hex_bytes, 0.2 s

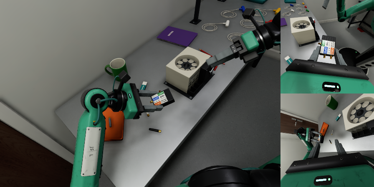R 187 380 404, -84 53 1, 45 70 55, 52. L -4 463 328, 84 49 26, 26 6 -96, 49. Camera 616, -10 78 62, 99 13 0

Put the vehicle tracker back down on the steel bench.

7F381378073182A65D86466490F6C684E73F788A47
